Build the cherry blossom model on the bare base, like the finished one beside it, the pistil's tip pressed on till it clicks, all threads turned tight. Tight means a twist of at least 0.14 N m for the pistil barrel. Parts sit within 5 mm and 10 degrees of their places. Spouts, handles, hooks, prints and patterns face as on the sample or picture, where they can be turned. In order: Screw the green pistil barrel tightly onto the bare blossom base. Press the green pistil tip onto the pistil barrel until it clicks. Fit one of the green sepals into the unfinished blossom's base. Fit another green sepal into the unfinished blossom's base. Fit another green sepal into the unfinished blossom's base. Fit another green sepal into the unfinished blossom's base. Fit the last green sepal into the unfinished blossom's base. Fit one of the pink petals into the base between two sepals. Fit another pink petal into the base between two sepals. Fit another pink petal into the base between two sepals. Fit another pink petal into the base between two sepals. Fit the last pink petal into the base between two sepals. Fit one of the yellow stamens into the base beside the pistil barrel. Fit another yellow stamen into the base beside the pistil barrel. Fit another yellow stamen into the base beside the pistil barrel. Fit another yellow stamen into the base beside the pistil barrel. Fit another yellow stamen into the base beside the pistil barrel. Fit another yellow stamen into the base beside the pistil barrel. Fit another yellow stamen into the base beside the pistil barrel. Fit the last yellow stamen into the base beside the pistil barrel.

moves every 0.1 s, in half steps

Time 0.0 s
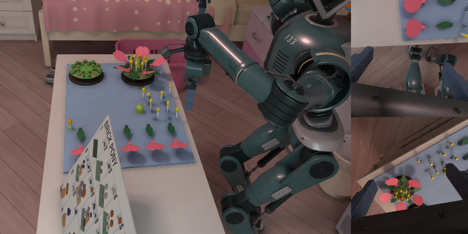C538 R535635560501600500492500400110e575590623 L526655471500600500508500600110e569612411

hold
B501500504
B504499515
B507497531
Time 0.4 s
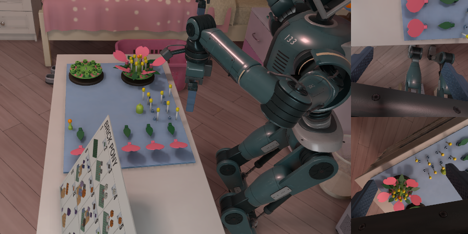C538 R533635558500600500494500400110e572590622 L526655468500600500505500600110e570612411

B511496546
B513495558
B516495567
B517494572
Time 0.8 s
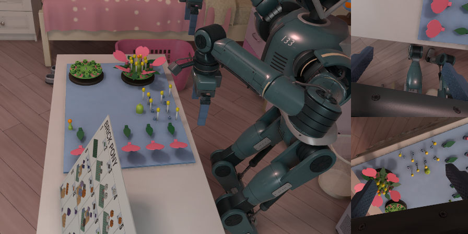C538 R523635542500600500512500401110e553590613 L532655453500600500488500599110e584612404

B517494574
B516494571
B515495566
B513496555
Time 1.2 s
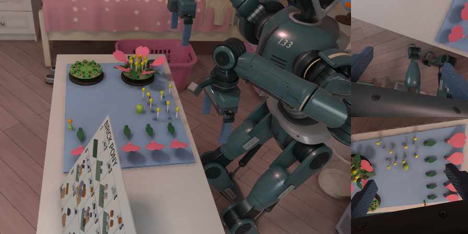C538 R515635522501600500532500405110e529590598 L542655437500600501468499595110e603612400

B510497542
B506498528
B503499512
B501500503
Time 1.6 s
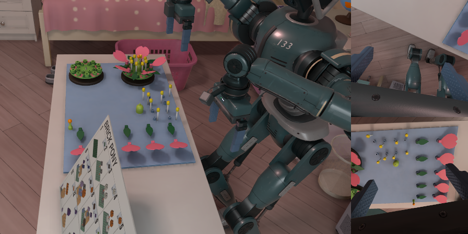C538 R513635515501600500538500408110e520590589 L546655432500600501461499592110e612612399

B500500501
B500499503
B501499505
B502499507
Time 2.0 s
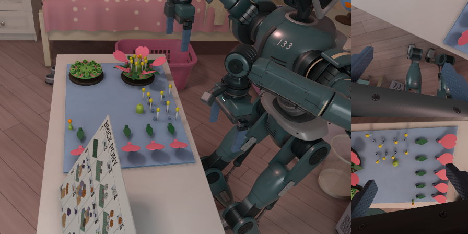C538 R513635514500600500539500408110e520590589 L547655431500600500461500592110e613612399

B502500508
B502499510
B503499511
B503499512
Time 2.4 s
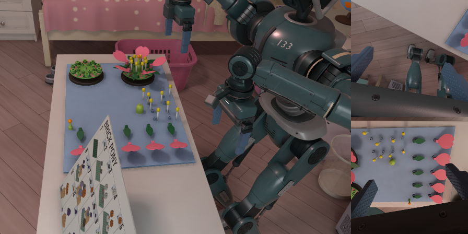C538 R513635511500600500542500409110e517590586 L549655429500600500458500591110e615612399

B503499513
B503499515
B504498516
B504498516
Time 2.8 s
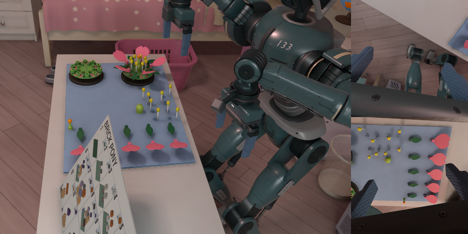C538 R512635507500600500546500411110e513590581 L552655426500600501454499589110e619612399

B504498516
B504499517
B504499518
B504499519
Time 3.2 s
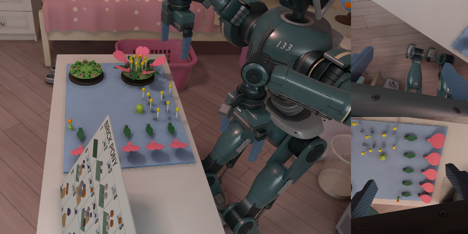C538 R511635501500600500550500414110e509590576 L555655423500600501449499586110e624612399

B504498519
B504498518
B504498517
B504499517
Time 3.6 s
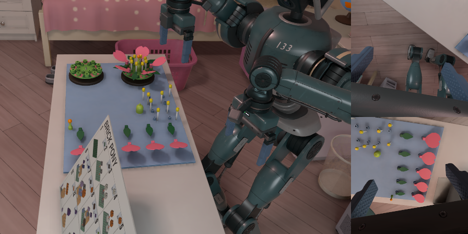C538 R511635496500600500555500416110e505590570 L559655420500600500445499584110e629612399

B504499518
B504498517
B504498516
B503499515
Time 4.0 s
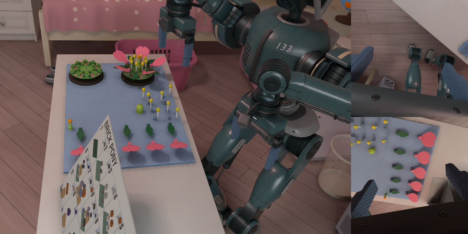C538 R511635491500600500559500419110e501590565 L563655417500600500441500581110e634612400

B503499515
B503499514
B503499512
B503499511
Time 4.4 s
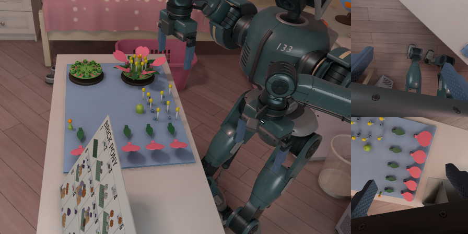C538 R511635486500600500562500422110e498590560 L566655415500600500438499578110e638612401

B502499509
B502499508
B501499507
B501499506
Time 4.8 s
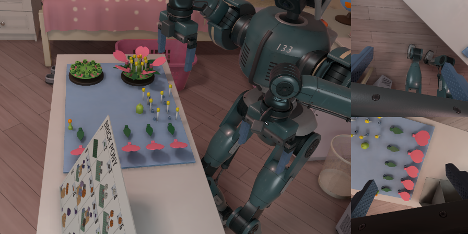C538 R512635484500600500564500423110e497590557 L568655414500600500436499577110e640612401

B501500504
hold
hold
hold
